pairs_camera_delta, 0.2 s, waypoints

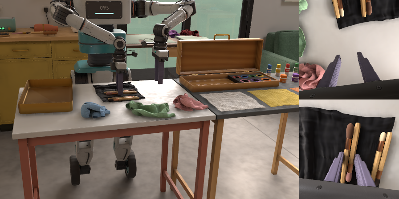R -159 -45 1831, -2 94 35, 29 34 -90, 30. L 48 -101 1795, -3 94 35, -28 -34 90, 45. Base. Camera 618, 3 -94 -35

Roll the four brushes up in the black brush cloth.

R: position x=-1 y=+2 z=+2 rotation rx=+0.1 ry=+0.0 rz=+0.0 grip=-3 | L: position x=+0 y=+0 z=+0 | base forward=+0 left=+0 turn_left=+0.0
